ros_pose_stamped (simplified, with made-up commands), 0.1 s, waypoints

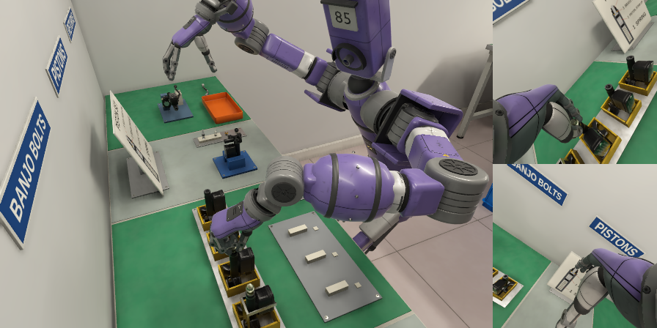R 586 -121 1182, 0 0 -100, 100 0 0, 96, tips 15 -12 123, 21 106 124, 4 106 125, -13 107 122. L 624 285 935, 0 1 -100, -93 37 0, 5, tips 15 -35 124, 24 -56 126, 6 -56 124, -10 -41 57. Base. Camera 733 726 1491, -26 -76 -59, -94 35 -4
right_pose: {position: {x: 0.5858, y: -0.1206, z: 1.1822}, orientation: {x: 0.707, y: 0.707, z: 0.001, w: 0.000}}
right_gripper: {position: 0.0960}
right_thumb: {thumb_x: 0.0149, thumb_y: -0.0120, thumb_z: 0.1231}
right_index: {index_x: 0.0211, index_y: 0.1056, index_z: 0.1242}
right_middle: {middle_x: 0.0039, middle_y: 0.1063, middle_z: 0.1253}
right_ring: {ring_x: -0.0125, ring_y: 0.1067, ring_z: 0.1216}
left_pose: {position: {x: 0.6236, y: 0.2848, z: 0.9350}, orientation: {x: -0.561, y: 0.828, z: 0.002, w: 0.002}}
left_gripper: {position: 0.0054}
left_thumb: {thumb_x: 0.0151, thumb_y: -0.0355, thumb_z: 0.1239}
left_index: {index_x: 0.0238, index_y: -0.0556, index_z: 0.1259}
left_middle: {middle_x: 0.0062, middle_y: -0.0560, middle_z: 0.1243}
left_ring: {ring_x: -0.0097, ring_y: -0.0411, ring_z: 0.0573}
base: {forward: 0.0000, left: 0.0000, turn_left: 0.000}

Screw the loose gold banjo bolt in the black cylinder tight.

right_pose: {position: {x: 0.5862, y: -0.1206, z: 1.1820}, orientation: {x: 0.707, y: 0.707, z: 0.000, w: 0.000}}
left_pose: {position: {x: 0.6255, y: 0.2865, z: 0.9349}, orientation: {x: -0.297, y: 0.955, z: 0.002, w: 0.001}}
left_gripper: {position: 0.0000}
left_thumb: {thumb_x: 0.0163, thumb_y: -0.0488, thumb_z: 0.1194}
left_index: {index_x: 0.0218, index_y: -0.0469, index_z: 0.1227}
left_middle: {middle_x: 0.0060, middle_y: -0.0514, middle_z: 0.1221}
left_ring: {ring_x: -0.0097, ring_y: -0.0411, ring_z: 0.0571}
base: {forward: 0.0000, left: -0.0005, turn_left: 0.000}
